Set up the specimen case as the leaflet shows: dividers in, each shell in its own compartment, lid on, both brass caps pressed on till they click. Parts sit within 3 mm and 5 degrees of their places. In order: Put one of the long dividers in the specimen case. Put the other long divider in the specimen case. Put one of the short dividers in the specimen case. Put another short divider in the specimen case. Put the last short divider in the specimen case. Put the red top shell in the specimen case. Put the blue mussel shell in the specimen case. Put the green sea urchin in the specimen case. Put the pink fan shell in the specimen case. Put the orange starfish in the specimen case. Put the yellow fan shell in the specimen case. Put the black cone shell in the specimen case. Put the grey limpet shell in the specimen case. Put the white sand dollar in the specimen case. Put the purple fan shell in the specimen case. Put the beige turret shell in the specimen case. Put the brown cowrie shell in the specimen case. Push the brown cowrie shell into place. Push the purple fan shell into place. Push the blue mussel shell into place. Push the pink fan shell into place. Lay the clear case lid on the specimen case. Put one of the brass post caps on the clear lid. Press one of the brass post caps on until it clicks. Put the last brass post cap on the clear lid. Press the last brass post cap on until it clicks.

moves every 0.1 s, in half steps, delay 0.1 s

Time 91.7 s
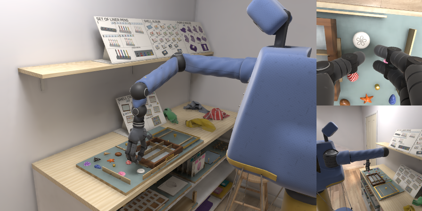C518 R476669546498600495440494420014t500481677i515517678m485518678e534553640

R449504398e442494405
R459520419e458522429
R475524454
R493530482
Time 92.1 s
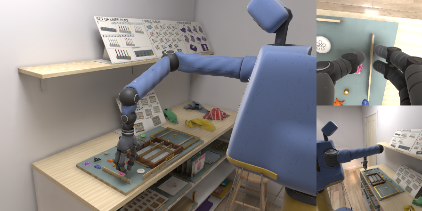C518 R466671526497600495441495420014t500482677i515517678m485518678e520549619

R500520497
hold
hold
R503498497
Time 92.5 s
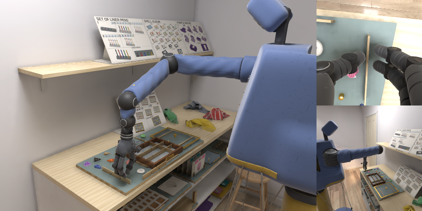C518 R465674526496600495441494420014t500482677i515517678m485518678e519552617

hold
hold
R501500499
hold
hold
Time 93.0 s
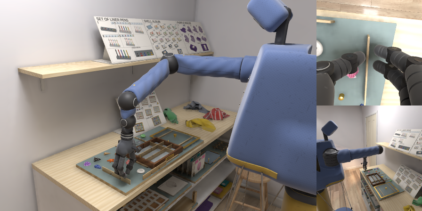C518 R465675525496600495441494420014t500482677i515517678m485518678e519553617

hold
R501508499
R500518500
R499524499
R499526499
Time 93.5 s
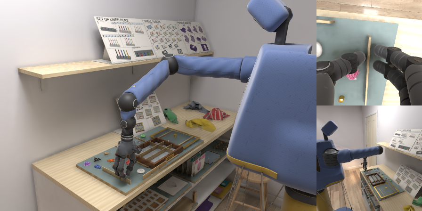C518 R465677526496600495441494420014t500482677i515517678m485518678e519554617

R500524497
R501516499
hold
R501500499
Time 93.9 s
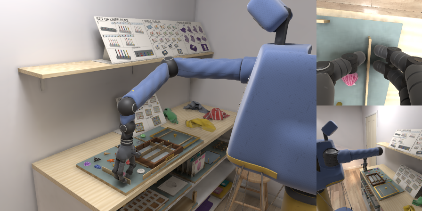C518 R465682526496600495441494420014t500482677i515517678m485518678e519558616

hold
hold
Rt500505500i500495500m500495500
hold
Rt500505500i500494500m500495500
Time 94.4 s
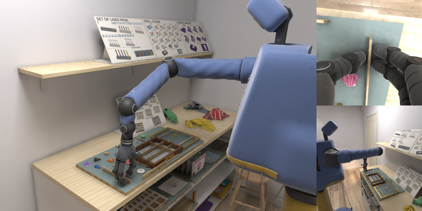C518 R465682526496600495441494420010t500484677i515516678m485516678e519558616

Rt500505500i500494500m500495500
Rt500505500i500494500m500495500
Rt500501500i500499500m500495500
Rt500503498i500497498m500498498
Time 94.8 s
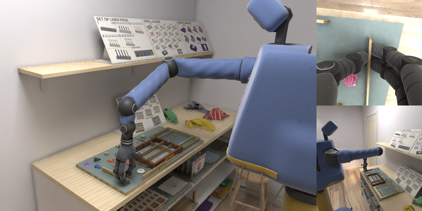C518 R465682526496600495441494420001t500488678i515511679m485511679e519558616

Rt500508496i500493497m500495497
Rt500513494i500490496m500492496
Rt500514494i500490496m500491496
Rt500513494
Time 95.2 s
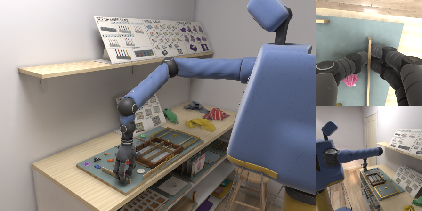C518 R465682526496600495441494420000t500489676i515510678m485511678e519558616

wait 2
R501490496
R500482497
R501466499
R503450500
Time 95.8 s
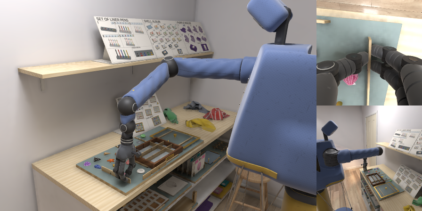C518 R465680526496600495441494420000t500489676i515510678m485511678e519557617

R509434508
R520430522501500499500
R542452552
R561478575e547476578
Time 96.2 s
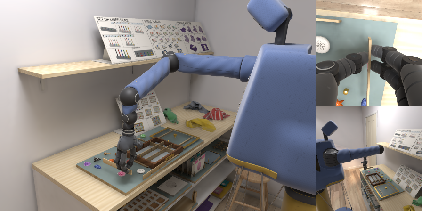C518 R467668528496600495441494420000t500489676i515510678m485511678e521549621

R571496591500502500500e560486591
R572498592e565496591
R574500591500502497500e570504589
R570494589e574494588
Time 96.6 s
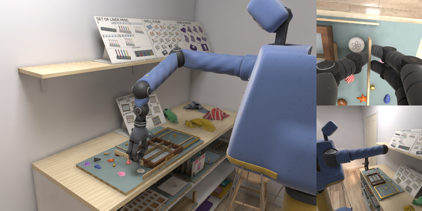C518 R481666546495600495440494420000t500489676i515510678m485511678e533546640

R572500589501502499500e576494582
R571498588e582492582
R565504579501502499500
R555516567
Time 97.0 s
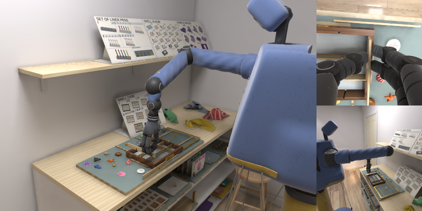C518 R496665566495600495439493421000t500489676i515510678m485511678e550544658

R532524539
R512528514
R501518499
hold
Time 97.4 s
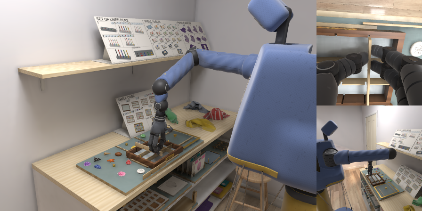C518 R504670576496600495438494421000t500489676i515510678m485511678e559548666

hold
hold
hold
R501502499497504500500
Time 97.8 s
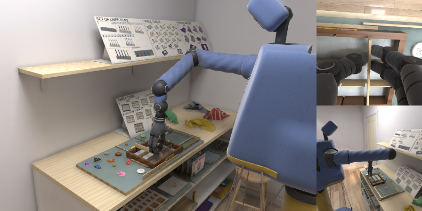C518 R504671576496600496438494421000t500489676i515510678m485511678e559548666

R500504500494506500500
hold
R501500499
R501498496
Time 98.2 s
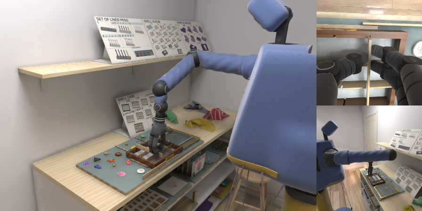C518 R504672577496600493436492423000t500489676i515510678m485511678e561550667

hold
hold
hold
R500500497500502500500
R499502496
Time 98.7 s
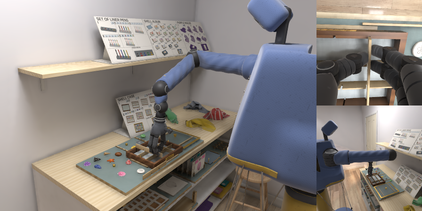C518 R505672576496600493436492423000t500489676i515510678m485511678e561550667

R499504496
R500506497
R501506499
R501504499
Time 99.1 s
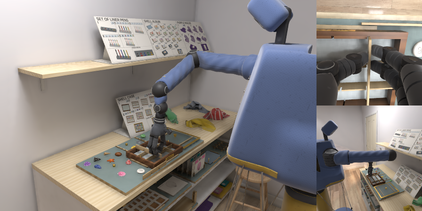C518 R504674576496600493436492424000t500489676i515510678m485511678e561551667

R500502497
hold
hold
hold
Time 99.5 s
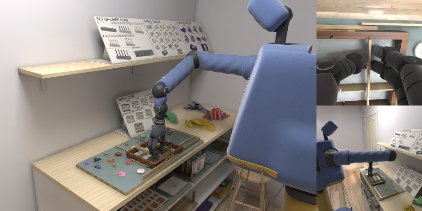C518 R504675576496600493436492424000t500489676i515510678m485511678e561552667

R503506497
R503516497
R503522497
R503522497
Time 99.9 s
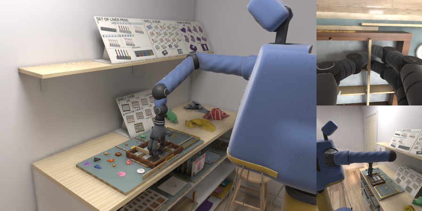C518 R504677576496600493436492424000t500489676i515510678m485511678e561553667

R500518497
R500512497
hold
R501498499501500501500
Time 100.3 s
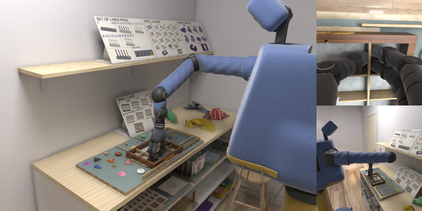C518 R504681576496600493436492424000t500489676i515510678m485511678e560556666

hold
R500498497
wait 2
Rt500506498i500495498m500495499
Rt500501500i500499500m500499500
Rt500498500i500501500m500501500
Rt500497500i500503500m500503500
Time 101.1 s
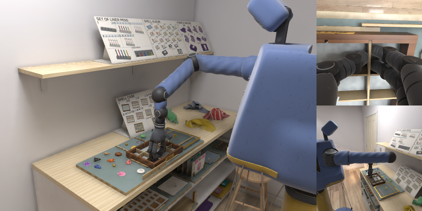C518 R504681576496600494436492424000t500488677i515510679m485511678e560556666

Rt500496499i500504499m500504499
Rt500494500i500507500m500507500
Ri500506500m500504500
hold
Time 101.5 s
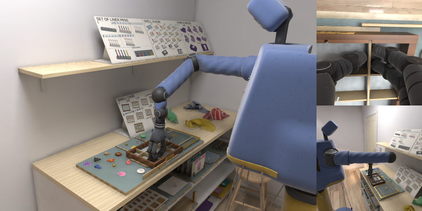C518 R504681576496600494436492424011t500483676i515516678m485517678e560556666

hold
hold
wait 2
R501486496i500499500
R501470496
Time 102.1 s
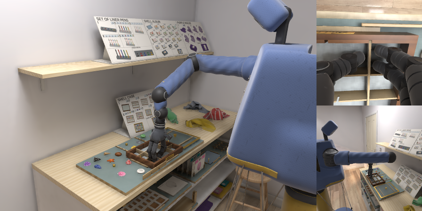C518 R504681576496600494436492424015t500481677i515518678m485518678e560556666

R501450499
R498440493501492499500
R491450466501464499500e474460481
R480472440501432499500e447468457
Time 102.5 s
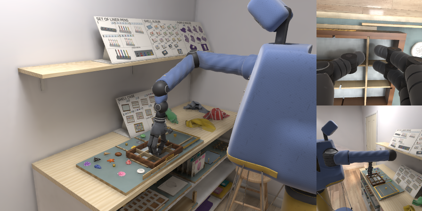C518 R504670575496600493440492420014t500481677i515517678m485518678e561551667

R476488424503414500500e435480446
R474496420501408501500e434486439
R476498418501408501500e432486432
R476496421501408501500e434482428
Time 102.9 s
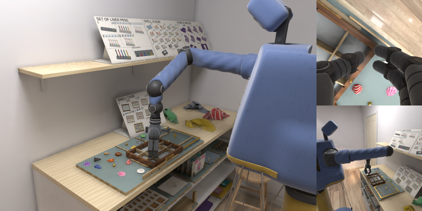C518 R499669560500600493500493400014t500481677i515517678m485518678e547545655

R477498420501406501500e435482423
R476500421501408501500e438482421
R479510433500422500500e449492432
R483520445500438500500e461500446
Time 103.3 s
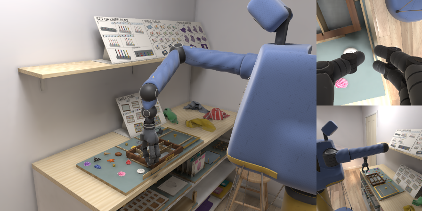C518 R494669543504600496563494422014t500481677i515517678m485518678e532540638

R492530468499464501500e477512467
R498526487e491516489
R501514499e501518504
R501504499
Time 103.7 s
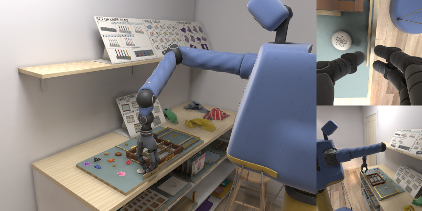C518 R492675538505600496578493438014t500481677i515517678m485518678e526541629

R501498499501500501500
hold
R500500497
R500506497
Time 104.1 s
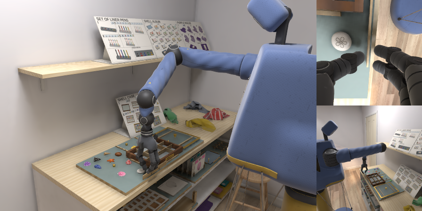C518 R492675538505600496578494438014t500481677i515517678m485518678e526542629

R501516499
R501522499
R500526497
R500522497
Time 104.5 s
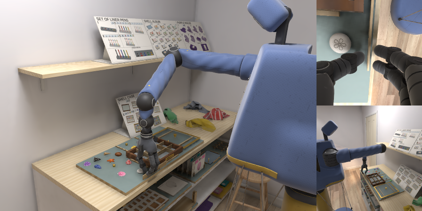C518 R492679538505600496578494438014t500481677i515517678m485518678e526545629

R501514496
R500504497
hold
hold
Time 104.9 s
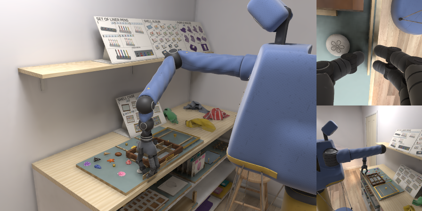C518 R492682538505600496578494438014t500481677i515517678m485518678e526548629

hold
Rt500505500i500495500m500495500
hold
Rt500505500i500495500
Rt500505500i500494500m500495500
Rt500505500i500495500m500495500
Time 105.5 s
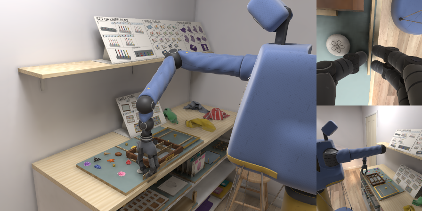C518 R492682538505600496578494438005t500485677i515513678m485513678e526548629

Rt500505500i500495500m500495500
Rt500503499i500497499m500499500
Rt500507496i500494497m500495497
Rt500512494i500490495m500492496
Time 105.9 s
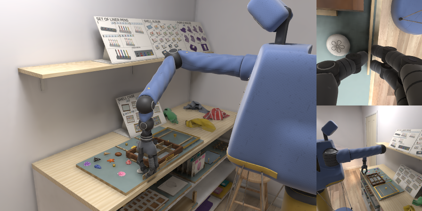C518 R492682538505600496578494438001t500488678i515511679m485511679e526547629

Rt500513493i500489495m500490495
Rt500513494
Rm500491496
hold
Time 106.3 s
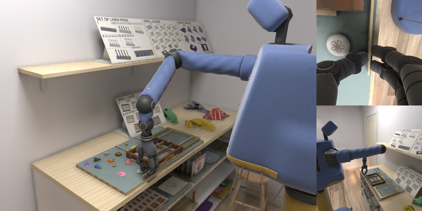C518 R492682538505600496578494438000t500489676i515510678m485510678e526548629

hold
R500492497
R501482499
R503466497
R501454499
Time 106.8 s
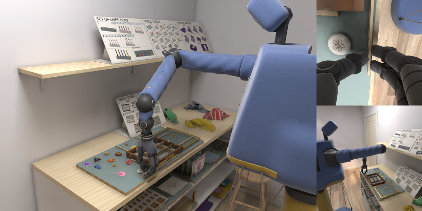C518 R492679538505600496578494438000t500489676i515510678m485510678e526546629

R502440507500506500500
R499434521500516500500
R497450555500536500500e539474552
R497476586499556499500e557492574
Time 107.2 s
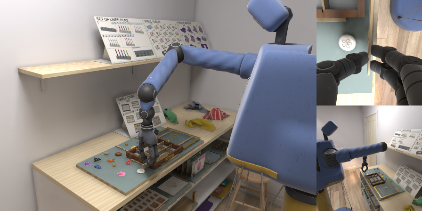C518 R492667541503600496573495432000t500489676i515510678m485510678e529539633

R495490606499568499500
R496496610499570499500
R496498608501570499500
R496498608501570499500
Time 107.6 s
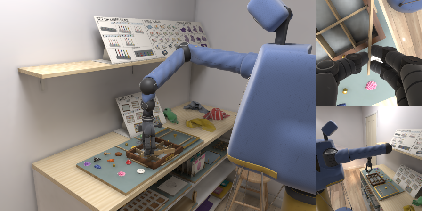C518 R491665565502600493531493405000t500489676i515510678m485510678e543539650

R495498606500570500500e570512562
R496500608500570500500e572510561
R496498608501570499500e567514554
R496498608503570500500e565516548
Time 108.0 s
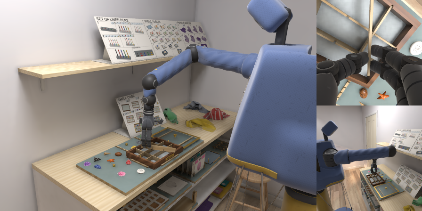C518 R490665588499600494478493403000t500489676i515510678m485510678e558542665

R496508593501562501500e556516540
R496514576501550501500
R498524545500530500500
R500528514500512500500
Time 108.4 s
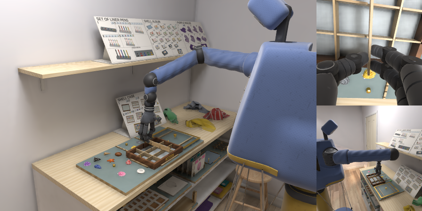C518 R489668608497600495440494420000t500489676i515510678m485510678e570544673

R500514500
hold
hold
hold
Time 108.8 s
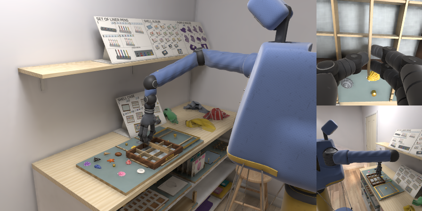C518 R489671609496600495438494422000t500489676i515510678m485510678e571548674

hold
hold
R499498496
R499496496
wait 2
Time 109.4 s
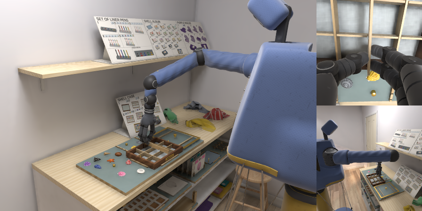C518 R489671608496600495438494422000t500489676i515510678m485510678e571548674

hold
R500502500499502496500
R499508501497504494500
R497506500496502496500
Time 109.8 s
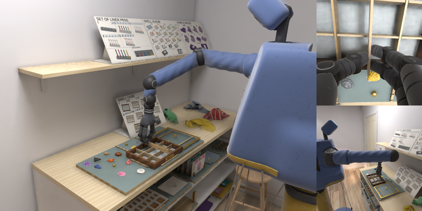C518 R489672609498600494437494422000t500489676i515510678m485510678e571548674

R500500500499500499500
R501496499
hold
hold
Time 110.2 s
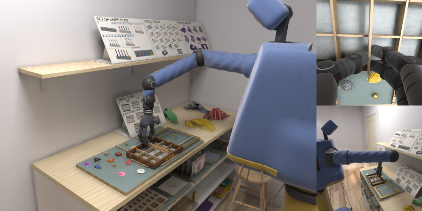C518 R489672609499600493437494423000t500489676i515510678m485510678e571549674

R500500497
R501502499
R501504499
R501504499
R501504496
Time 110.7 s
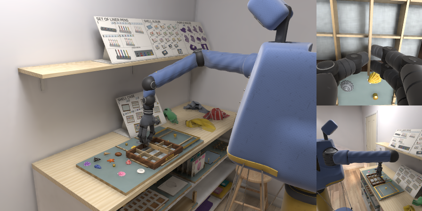C518 R489673609499600493437494423000t500489676i515510678m485510678e571549674

R500506497
hold
R500502497
hold
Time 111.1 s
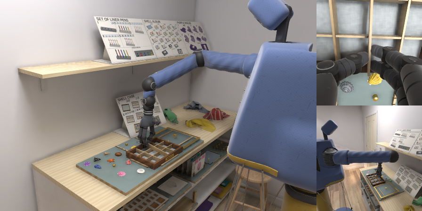C518 R489674609499600493437494423000t500489676i515510678m485510677e570550674

hold
R499498499499500496500
R499494499496500493500
R499492499493500493500
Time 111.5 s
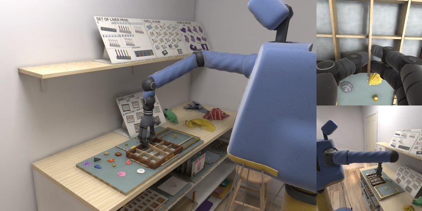C518 R489674609500600493437494423000t500489676i515510678m485510677e570550673

R499492499494500494500t500511496i500488495
hold
R501496496500498497500
hold
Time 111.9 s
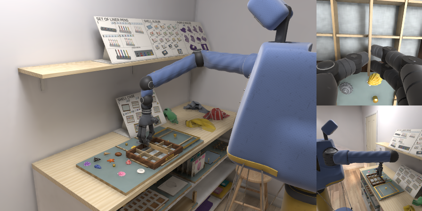C518 R488673609503599489437494423000t500489676i515510678m485511678e570550673

hold
R500496497500500497500
R500496497501500496500
hold
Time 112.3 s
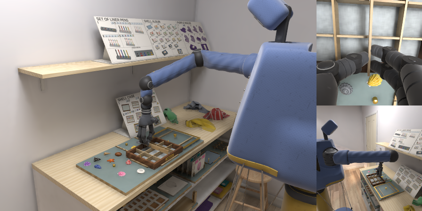C518 R488673609505599489437495422000t500489677i515510678m485511678e569550672

R500496497
hold
hold
R501500499500502500500
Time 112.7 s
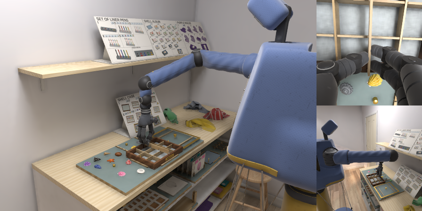C518 R488673609506599490437496422000t500489677i515510678m485511678e568549672

R501500499499504501500
R501502499
R501504499
R500506497
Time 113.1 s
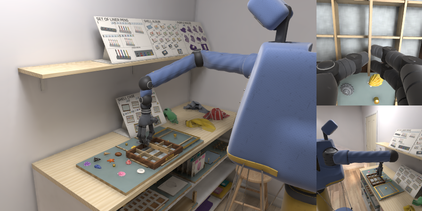C518 R488673609506599489436495423000t500489677i515510678m485511678e569550673

R500508497
hold
hold
hold
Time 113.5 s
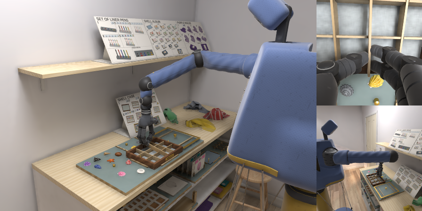C518 R488674609505599489436495423000t500489677i515510679m485510677e569551672

R500500497500500497500
R499496499497500494500
R499494499494500494500
R500494497496500496500
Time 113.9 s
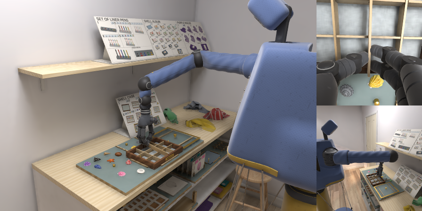C518 R488674609507599488436495423000t500489677i515510678m485510677e568551672

R500494497
hold
hold
hold
hold
